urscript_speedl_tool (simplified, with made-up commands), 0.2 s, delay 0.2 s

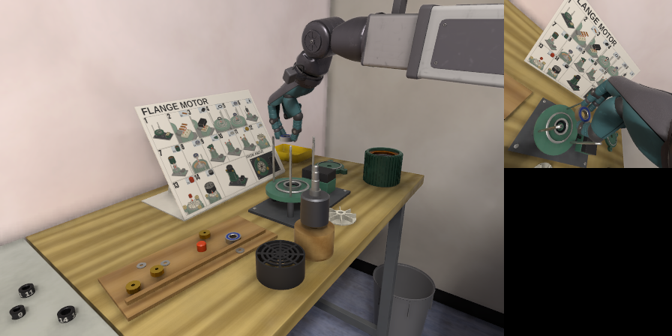R 72 176 738, 9 99 8, -64 0 77, 27, tips 15 24 122, 24 65 123, 6 66 123, -8 29 64, -17 31 57. Base. Camera 1194, -1 33 94, 100 4 0

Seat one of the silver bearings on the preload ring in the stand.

speedl(in_tool([0.016, 0.001, 0.180, 0.00, -0.02, -0.01]), a=5)
rq_move(221)
set_thumb([0.000, 0.000, 0.000])
set_index([0.001, 0.005, 0.003])
set_middle([0.000, 0.000, 0.000])
set_ring([0.000, 0.000, 0.000])
set_little([0.000, 0.000, 0.000])
set_base([0.000, 0.000, 0.00])
